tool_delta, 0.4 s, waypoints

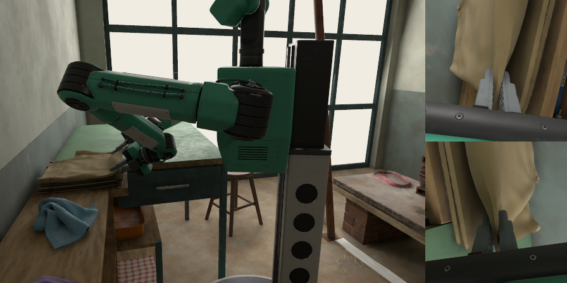R -402 375 1249, -68 46 -57, -47 -87 -14, 9. L -342 375 1049, -88 46 10, 47 87 15, 9. Base. Camera 1225, 0 25 97, 100 -1 0

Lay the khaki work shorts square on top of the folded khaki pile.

R501502501502501500527 L500497500497499500527 B500500500
